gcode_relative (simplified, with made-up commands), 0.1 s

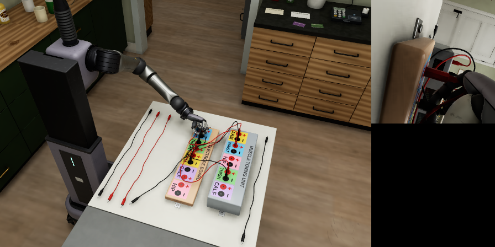R 119 -590 42, -75 -40 -53, 33 -91 23, 0, tips 10 31 90, 15 48 92, 6 38 53, -8 37 47. Base. Camera -942 -895 1185, 68 25 -69, 35 -94 1

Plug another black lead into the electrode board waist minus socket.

G91 G1 X-0.6 Y-0.6 Z0.0 A0.0 B0.0 C0.0 S0.3
